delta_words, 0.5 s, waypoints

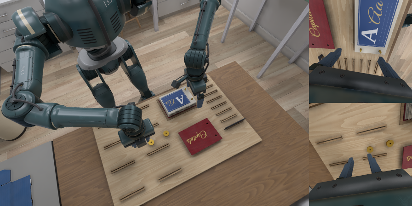R -101 616 187, -1 100 0, 91 1 42, 42. L 126 623 394, 10 99 -5, -25 7 97, 110. Base. Camera 700, -7 86 50, 100 8 0

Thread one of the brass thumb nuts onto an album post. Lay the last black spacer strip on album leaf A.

R right 30 down 16 away 13 tipaway 0 L right 100 up 3 near 68 tipnear 8 cw 39 tipright 21 B500500500
